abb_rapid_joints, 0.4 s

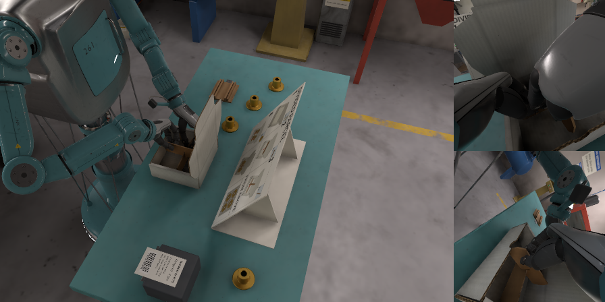R joints 25 48 -54 118 51 -46 -37, 372 -118 72, 35 2 -93, 9 99 6, 0, tips 15 39 125, 22 52 126, 5 54 125. L joints 19 6 -53 94 -1 -55 66, 416 -82 41, 2 -48 -88, -100 5 -4, 0, tips 15 -40 124, 21 -54 125, 4 -54 125. Torso joints 447. Base. Camera 772 -843 1057, -18 60 -78, 96 27 -1
T_ROB_R: MoveAbsJ [25.4,47.8,-54.3,118.5,50.5,-46.2,-36.9], vmax, fine, tool0;
T_ROB_R: g_MoveTo 0.0;
T_ROB_R: Set_thumb [15.5,39.3,124.7];
T_ROB_R: Set_index [21.9,52.0,126.1];
T_ROB_R: Set_middle [4.6,53.6,124.8];
T_ROB_L: MoveAbsJ [19.5,6.5,-53.5,94.2,-1.0,-54.8,65.7], vmax, fine, tool0;
T_ROB_L: g_MoveTo 0.0;
T_ROB_L: Set_thumb [15.4,-40.2,124.3];
T_ROB_L: Set_index [21.5,-53.6,125.0];
T_ROB_L: Set_middle [4.4,-54.0,125.1];
Set_torso [447.0];
Set_base [0.0,0.0,0.0];

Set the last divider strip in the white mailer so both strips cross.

T_ROB_R: MoveAbsJ [23.9,46.5,-55.6,114.5,49.8,-42.8,-39.3], vmax, fine, tool0;
T_ROB_R: Set_thumb [17.0,51.4,120.7];
T_ROB_R: Set_index [20.3,43.9,123.5];
T_ROB_R: Set_middle [4.4,49.6,122.2];
T_ROB_L: Set_thumb [16.2,-49.5,121.3];
T_ROB_L: Set_index [20.6,-47.4,123.3];
T_ROB_L: Set_middle [4.6,-50.2,123.4];
Set_base [0.0,-0.1,0.0];
